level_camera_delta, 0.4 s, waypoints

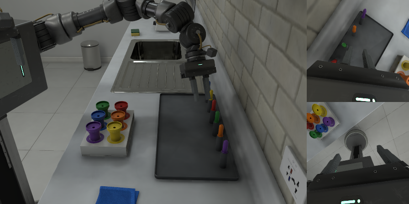R -388 264 651, 0 100 0, -40 0 -92, 110. L 157 446 820, 15 86 -49, -96 -1 -29, 30. Base. Camera 606, -1 49 87, 100 2 0

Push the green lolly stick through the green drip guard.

R500500499500500500500 L556521498498500499500 B500500500
